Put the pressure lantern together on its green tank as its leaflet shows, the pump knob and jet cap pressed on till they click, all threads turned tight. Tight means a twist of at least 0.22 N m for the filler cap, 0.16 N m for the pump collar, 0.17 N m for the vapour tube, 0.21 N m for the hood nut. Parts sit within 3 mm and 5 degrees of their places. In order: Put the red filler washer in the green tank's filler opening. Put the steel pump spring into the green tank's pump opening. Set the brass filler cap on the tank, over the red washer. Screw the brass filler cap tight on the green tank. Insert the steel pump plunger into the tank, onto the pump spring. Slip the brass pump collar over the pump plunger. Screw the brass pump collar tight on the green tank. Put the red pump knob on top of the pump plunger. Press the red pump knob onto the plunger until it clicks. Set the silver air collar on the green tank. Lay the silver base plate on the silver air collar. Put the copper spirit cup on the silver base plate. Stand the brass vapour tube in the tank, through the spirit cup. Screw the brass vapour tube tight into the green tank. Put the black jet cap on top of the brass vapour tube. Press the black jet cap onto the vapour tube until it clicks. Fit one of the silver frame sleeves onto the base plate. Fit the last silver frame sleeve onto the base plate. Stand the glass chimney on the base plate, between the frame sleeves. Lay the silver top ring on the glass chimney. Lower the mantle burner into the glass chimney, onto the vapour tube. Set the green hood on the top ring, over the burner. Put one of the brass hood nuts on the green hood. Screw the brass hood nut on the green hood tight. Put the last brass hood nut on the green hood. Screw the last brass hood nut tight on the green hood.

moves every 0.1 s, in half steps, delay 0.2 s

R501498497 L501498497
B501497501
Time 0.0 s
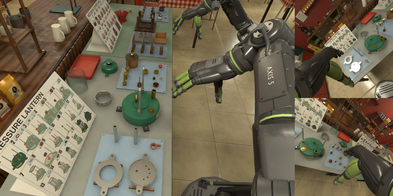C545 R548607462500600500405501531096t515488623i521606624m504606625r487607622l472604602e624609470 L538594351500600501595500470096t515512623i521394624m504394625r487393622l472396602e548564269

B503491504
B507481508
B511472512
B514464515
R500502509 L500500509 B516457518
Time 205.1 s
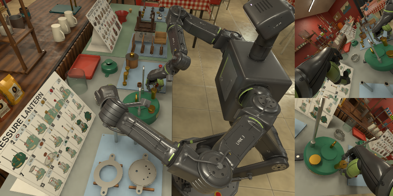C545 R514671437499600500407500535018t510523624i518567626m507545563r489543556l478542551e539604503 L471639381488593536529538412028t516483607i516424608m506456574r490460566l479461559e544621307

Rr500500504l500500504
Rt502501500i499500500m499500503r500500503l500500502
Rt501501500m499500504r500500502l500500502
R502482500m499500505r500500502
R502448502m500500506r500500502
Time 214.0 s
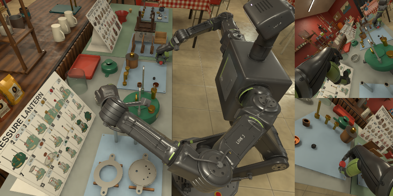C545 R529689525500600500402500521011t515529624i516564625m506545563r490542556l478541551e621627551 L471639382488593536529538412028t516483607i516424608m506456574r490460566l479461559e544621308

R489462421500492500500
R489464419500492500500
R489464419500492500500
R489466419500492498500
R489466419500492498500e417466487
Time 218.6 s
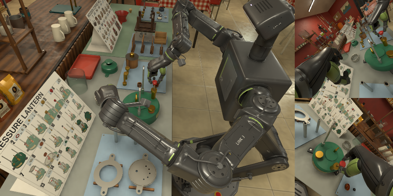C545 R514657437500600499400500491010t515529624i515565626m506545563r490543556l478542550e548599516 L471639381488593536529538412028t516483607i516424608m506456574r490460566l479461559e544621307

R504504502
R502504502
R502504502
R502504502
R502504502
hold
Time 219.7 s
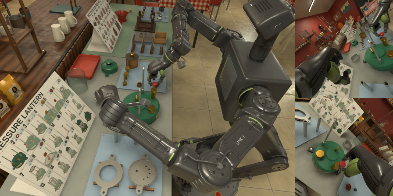C545 R514660437500600499400500491010t515529624i515565626m506545563r490543556l478542550e547601516 L471639381488593536529538412028t516483607i516424608m506456574r490460566l479461559e544621307

R502500502
R502498502i502488496
hold
hold
hold
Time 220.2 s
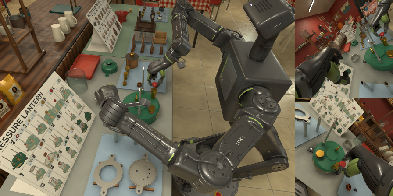C545 R514661437500600499400500491010t515529624i515564626m506545563r490543556l478542550e547601516 L471639381488593536529538412028t516483607i516424608m506456574r490460566l479461559e544621307

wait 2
Rt501510497i501490497
Rt500505499i500496499
Rt500499500i500501500
Rt500497500i500502500
Rt500496500i500504500
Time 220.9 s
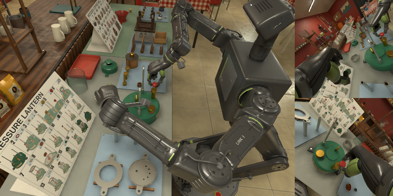C545 R514661437500600499400500491011t515529624i515565625m506545563r490543556l478542550e547601516 L471639381488593536529538412028t516483607i516424608m506456574r490460566l479461559e544621307

Rt500493500i500507500m500499504r500499502l500499501
Rm500499506r500498506l501498505
Rm500500506r500499504l500498504
Rt500499500m500500506r500497504l501499506
Rm500500505r500498504
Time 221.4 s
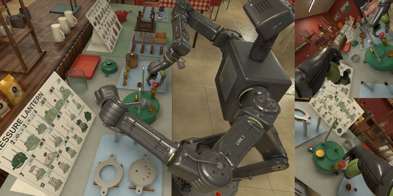C545 R514661437500600499400500491022t515521624i515573625m506544568r490542560l478540554e547601516 L471639381488593536529538412028t516483607i516424608m506456574r490460566l479461559e544621307

Rm500500504l501499504
Rr500500502l500500502
Rr500500502l500500501
Rt500502500i500497500r500501502
R502494502t500505500i500495500
R502490504i500495500
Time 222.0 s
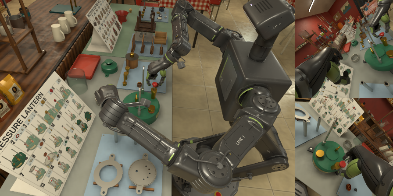C545 R514661437500600499400500491023t515521624i515573626m506544574r490540565l478539559e547601516 L471639381488593536529538412028t516483607i516424608m506456574r490460566l479461559e544621307

R502488504t500504500i500495500
R502488504t500504500i500495500
R500486504i500494500
R500486502t500504500i500494500
R502488502t500504500i500494500
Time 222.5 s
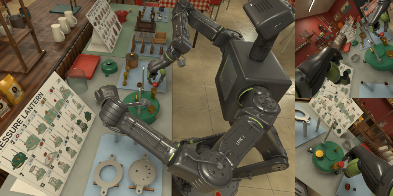C545 R514659438500600499400500491014t515527624i515566626m506544574r490540566l479539559e548600517 L471639381488593536529538412028t516483607i516424608m506456574r490460566l479461559e544621307

Rt500504500i501494500
Rt500504500
Rt500504500
Rt500504500
Rt500501499i500497499
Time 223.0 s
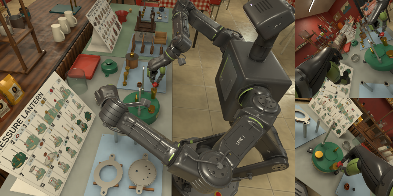C545 R514657438500600499400500491003t515532624i516557626m506544574r490540566l479539559e548599517 L471639381488593536529538412028t516483607i516424608m506456574r490460566l479461559e544621307

R502500502t500507498i501492497m500500499r500500498l500500499
R502504502t500501500i500498500m500500501r500499500l501500500
R502506502t501506498i501495498m500500499r500500499l500500499
R502506502t501511496i502490496m500500497r500500497l500500497
R502510502t500499501i499506501m500500501r500500501l500500501
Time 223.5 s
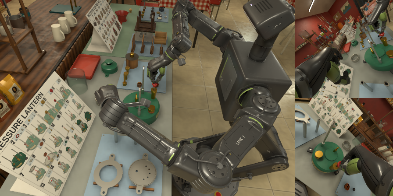C545 R514657438500600499400500491000t515538624i517552625m506544574r490540566l479539559e548600517 L471639381488593536529538412028t516483607i516424608m506456574r490460566l479461559e544621307

R502512502i499503501m500500501
R504514504t500502499i500498499m499500500r500501500l501500501
R504518504t501507497i501492497m500500497r500500497l501500497
R502522504m500500497r500500497l501500497
R502524504t501509497i502491497m500500497r500500497l501500497
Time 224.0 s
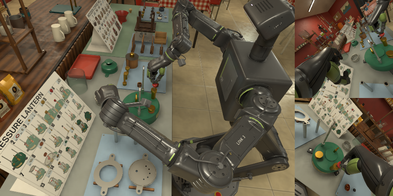C545 R514658438499600499400499491000t515540623i517552624m506544573r490540565l479539559e548600517 L471639381488593536529538412028t516483607i516424608m506456574r490460566l479461559e544621308

R504524504502500498500t501511496i502489495m500500497r500500497l500500498
R504500504502500498500m500500497r500500497l500500498
Rm500500497r500500497l500500498
Rm500500497r500501497l500501498
Rm500500497l500501498
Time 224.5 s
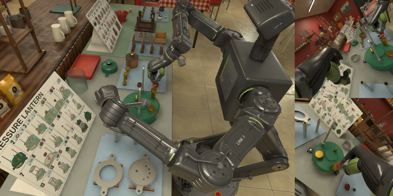C545 R514658438500600499400500491000t515541622i517550623m506544568r490540560l479539555e548600517 L471639381488593536529538412028t516483607i516424608m506456574r490460566l479461559e544621308

Rm500500497r500501498l500501498
hold
Ri502490496m500501498r499501499l500501499
R502498502
R504492504t501510497r499501499
R504486504t501509497i501491496r500502499
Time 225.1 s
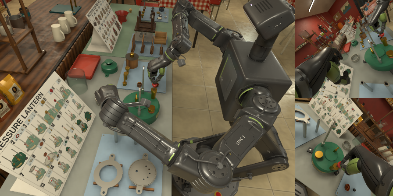C545 R514658438500600499400500491000t515541622i517550623m506544564r490541557l478541551e548600517 L471639381488593536529538412028t516483607i516424608m506456574r490460566l479461559e544621308

R502484502t500496502i499506502m500498508r500499507l501498506
R502486502i499506502
hold
Rm500500502r500500502
Rm500500502r500500502l500500502
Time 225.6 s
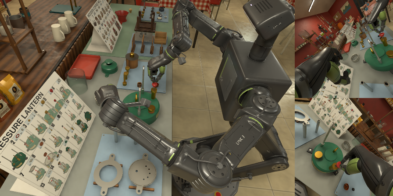C545 R514655438500600499400500491000t515538624i517555625m506543569r490541562l479540556e548599517 L471639381488593536529538412028t516483607i516424608m506456574r490460566l479461559e544621307

Rm500500502r500500502
R500496500m500500502r500500502l500500502
R500496498m500500502
hold
hold
hold
